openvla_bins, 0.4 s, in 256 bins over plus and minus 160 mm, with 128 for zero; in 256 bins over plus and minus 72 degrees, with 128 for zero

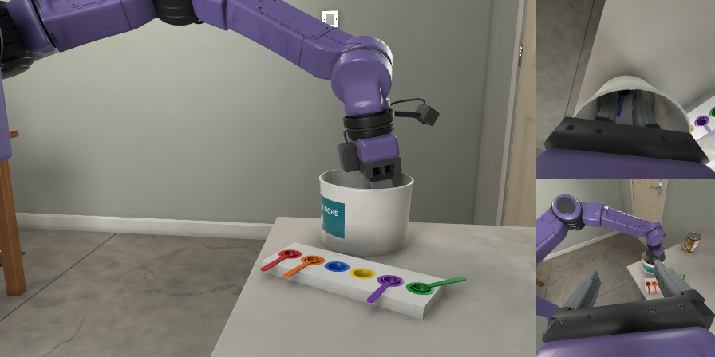R -131 -196 461, 47 17 87, 87 9 -48, 94. L 165 55 718, 18 95 24, 4 24 -97, 27. Camera 262, -1 -97 -24

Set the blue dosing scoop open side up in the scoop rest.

128 128 128 128 128 128 255 127 131 129 129 106 123 59
